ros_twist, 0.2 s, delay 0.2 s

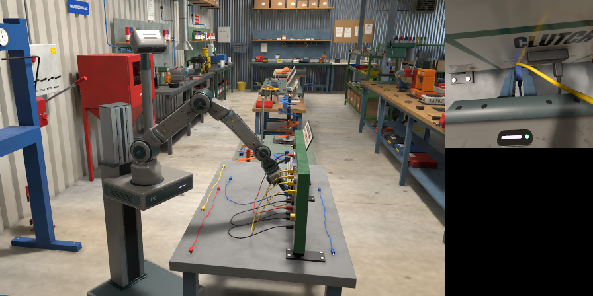R 673 295 90, 49 25 -83, 46 -89 1, 12. Base. Camera 1414 -1192 773, -58 77 -28, 80 60 0

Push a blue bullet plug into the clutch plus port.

twist: {linear: {x: 0.000, y: 0.006, z: 0.002}, angular: {x: 0.00, y: 0.00, z: 0.00}}
gripper: {position: 0.027}
cmd_vel: {linear: {x: 0.000, y: 0.000}, angular: {z: 0.00}}
